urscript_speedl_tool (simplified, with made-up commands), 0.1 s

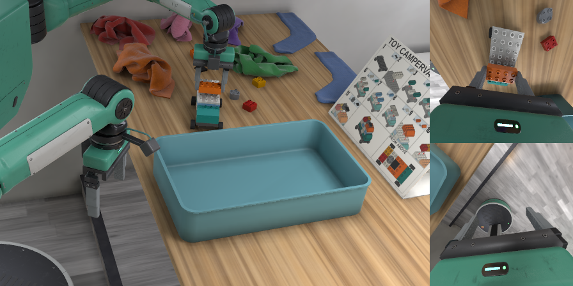R -128 799 948, 0 100 0, -28 0 -96, 110. L 79 914 1586, -1 100 0, 100 1 1, 63. Base. Camera 1025, 6 57 82, 99 -10 0

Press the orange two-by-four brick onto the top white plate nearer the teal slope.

right: speedl(in_tool([0.000, 0.000, 0.000, 0.00, 0.00, 0.00]), a=5)
right: rq_move(0)
left: speedl(in_tool([0.028, 0.003, 0.011, -0.02, -0.05, 0.00]), a=5)
left: rq_move(132)
set_base([0.000, 0.000, 0.00])
